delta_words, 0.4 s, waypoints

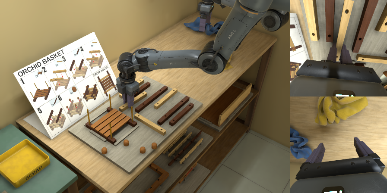R 318 784 1572, 0 100 0, -41 0 -91, 94. L -73 921 1092, 0 100 0, 72 0 -70, 17. Base. Camera 958, 0 63 78, 100 0 0

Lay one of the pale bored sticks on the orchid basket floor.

L left 16 up 92 near 13 ccw 1 close 17 B500500500
